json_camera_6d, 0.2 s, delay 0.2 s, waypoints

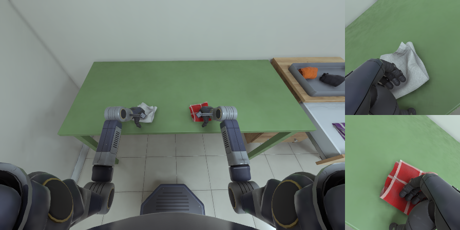R 174 32 785, -11 61 78, -10 -79 60, 52, tips 15 13 124, 21 80 125, 4 81 125, -13 81 122, -27 83 109. L -183 36 783, 11 62 78, -14 78 -60, 53, tips 15 -13 124, 21 -81 125, 4 -81 125, -13 -81 121, -27 -83 109. Base. Head 0 56. Camera 1490, 0 -56 -83
{"right": {"position": [0.174, 0.032, 0.785], "rotation": [-0.988, 0.015, -0.152, -0.104, -0.790, 0.604], "gripper": 0.052, "thumb": [0.015, 0.013, 0.124], "index": [0.021, 0.080, 0.125], "middle": [0.004, 0.081, 0.125], "ring": [-0.013, 0.081, 0.122], "little": [-0.027, 0.083, 0.109]}, "left": {"position": [-0.183, 0.036, 0.783], "rotation": [0.984, 0.043, -0.173, -0.141, 0.784, -0.604], "gripper": 0.053, "thumb": [0.015, -0.013, 0.124], "index": [0.021, -0.081, 0.125], "middle": [0.004, -0.081, 0.125], "ring": [-0.013, -0.081, 0.121], "little": [-0.027, -0.083, 0.109]}, "base": [0.000, 0.000, 0.000], "head": [-0.001, 0.978]}

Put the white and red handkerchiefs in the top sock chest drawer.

{"right": {"position": [0.174, 0.059, 0.773], "rotation": [-0.986, 0.026, -0.162, -0.121, -0.783, 0.610], "gripper": 0.052, "thumb": [0.015, 0.013, 0.124], "index": [0.021, 0.080, 0.125], "middle": [0.004, 0.080, 0.125], "ring": [-0.013, 0.081, 0.122], "little": [-0.027, 0.082, 0.109]}, "left": {"position": [-0.183, 0.061, 0.767], "rotation": [0.990, -0.006, -0.140, -0.081, 0.789, -0.609], "gripper": 0.052, "thumb": [0.015, -0.014, 0.124], "index": [0.021, -0.081, 0.125], "middle": [0.004, -0.081, 0.125], "ring": [-0.013, -0.081, 0.122], "little": [-0.027, -0.082, 0.109]}, "base": [0.000, 0.001, 0.000], "head": [-0.001, 0.978]}
